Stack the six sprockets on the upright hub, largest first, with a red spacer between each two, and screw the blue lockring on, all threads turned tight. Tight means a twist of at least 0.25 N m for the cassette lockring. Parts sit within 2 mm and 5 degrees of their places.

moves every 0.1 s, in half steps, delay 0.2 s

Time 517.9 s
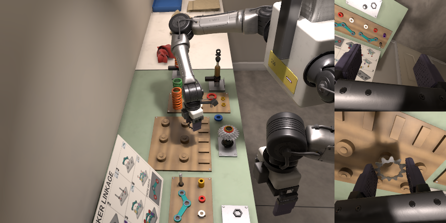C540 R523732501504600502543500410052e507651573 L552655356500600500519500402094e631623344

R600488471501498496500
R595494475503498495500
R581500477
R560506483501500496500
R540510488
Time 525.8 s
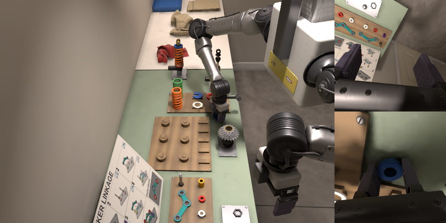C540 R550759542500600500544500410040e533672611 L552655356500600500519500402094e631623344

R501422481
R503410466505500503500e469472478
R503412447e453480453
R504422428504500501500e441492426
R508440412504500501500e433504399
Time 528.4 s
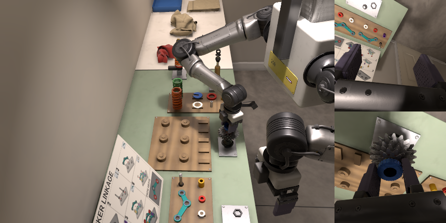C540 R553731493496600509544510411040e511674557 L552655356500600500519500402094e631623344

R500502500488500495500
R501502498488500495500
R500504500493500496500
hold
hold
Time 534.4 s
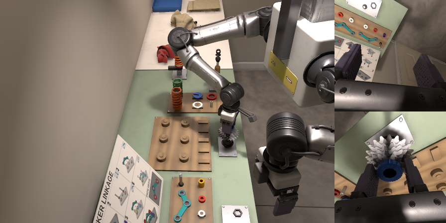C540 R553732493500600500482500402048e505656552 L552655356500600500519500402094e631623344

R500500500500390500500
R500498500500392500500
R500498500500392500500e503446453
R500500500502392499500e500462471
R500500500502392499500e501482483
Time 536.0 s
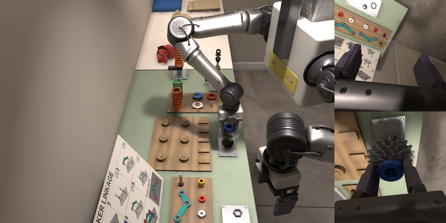C540 R553732493500600500600500501041e505640540 L552655356500600500519500402094e631623344

R498500501500508500500
R498500501500546500500
R498500501500588500500
R498500501500610500500
R498500501500614500500
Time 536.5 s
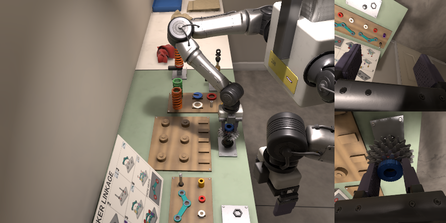C540 R553732493500600500595500470041e504644544 L552655356500600500519500402094e631623344

R498500501500614500500
R498500501500614500500
R498500501500614500500
R500500500500614500500
R500500500500614500500e514550527
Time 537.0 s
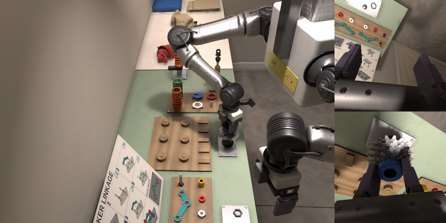C540 R553732493500600500525500403041e506660555 L552655356500600500519500402094e631623344

R499500498500614500500
R499500498500614500500
R499500498500614500500
R499500498500614500500
R499500498500614500500e523548521
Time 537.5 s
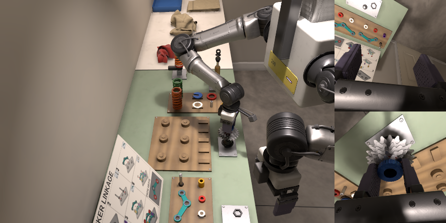C540 R553732493500600500438500422041e511673562 L552655356500600500519500402094e631623344

R499500498500614500500
R498500499500614500500
R498500499500614500500
R498500499500614500500
R498500499500616500500e532546511
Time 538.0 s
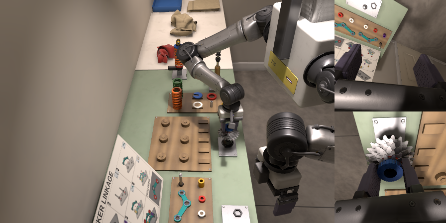C540 R553732493500600500402500522041e518686567 L552655356500600500519500402094e631623344

R498500499500614500500
R498500499500614500500e532540509
R498500499500614500500e520524505
R498500499500614500500e504506501
R498500499500614500500e498498501
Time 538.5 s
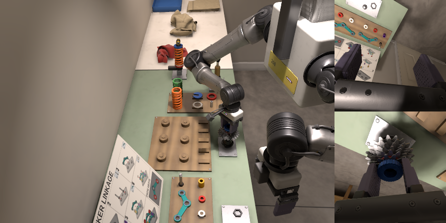C540 R554732493500600500468500595041e526697569 L552655356500600500519500402094e631623344

R498500499500614500500e504506501
R498500499500614500500
R498500499500614500500
R498500499500608500500e541544505
R498500501500570500500
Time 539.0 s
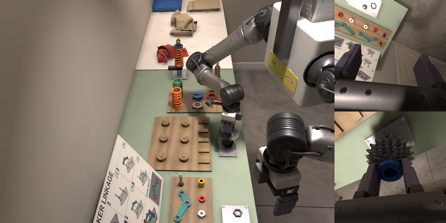C540 R554732493500600500564500577041e531702570 L552655356500600500519500402094e631623344

hold
R498500501501504502500
hold
hold
R498500501500498500510
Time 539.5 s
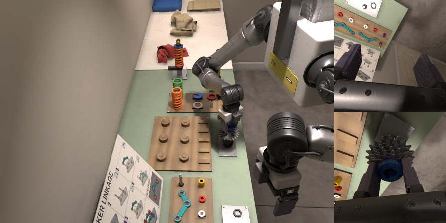C540 R553733493500600500585500553041e534706570 L552655356500600500519500402094e631623344

R498500501500498500507
hold
hold
R500500500500490500500
R502500499500454500500
R500500500500414500500
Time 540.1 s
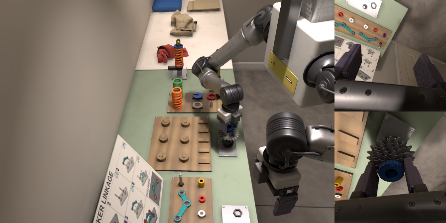C540 R553733493500600500582500557048e534705570 L552655356500600500519500402094e631623344

R498500501500392500500
R500500500500386500500e454446492
R502500499500386500500
R500498500500388500500
R500500500499386498500
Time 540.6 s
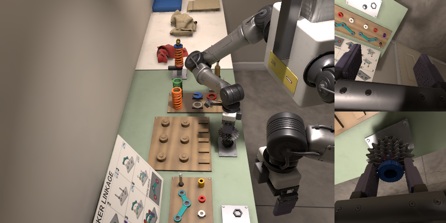C540 R553733493500600500509500600048e524694569 L552655356500600500519500402094e631623344

R500500500499386498500e465448485
R499500498500386500500
R500498500500386500500
R500498500500388500500
R500498500500388500500e472446481
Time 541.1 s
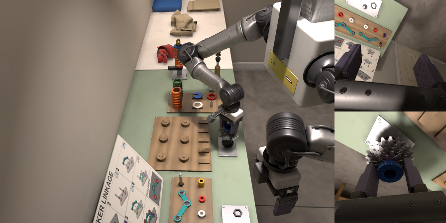C540 R553733493500600500414500552048e515681565 L552655356500600500519500402094e631623344

R500500500500388500500
R500500500500386500500
R500500500499386498500e479446477
R500498500500386500500
R498498499500386500500
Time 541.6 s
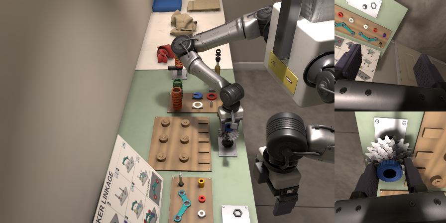C540 R553733493500600500411500455048e509668559 L552655356500600500519500402094e631623344

R500500500502388499500
R500500500500388500500e488444464
R500500500500388500500
R500498500500386500500
R500498500500386500500
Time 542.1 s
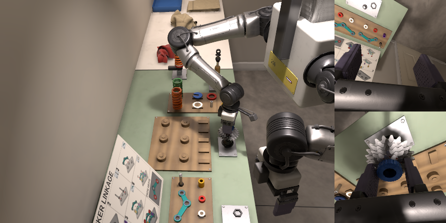C540 R553733493500600500491500400048e505654550 L552655356500600500519500402094e631623344

R500500500500388500500e498444457
R500500500502388499500
R500500500502386499500e502458464
R500500500500386500500e501478483
R500500500500388500500e500492494
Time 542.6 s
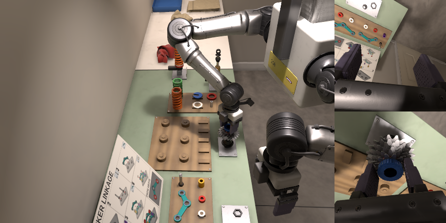C540 R553732493500600500574500433048e505640540 L552655356500600500519500402094e631623344

R500500500500394500500e500508506
R500498500500432500500e499510511
R500500500500474500500
R500500500
R500500500500500500480
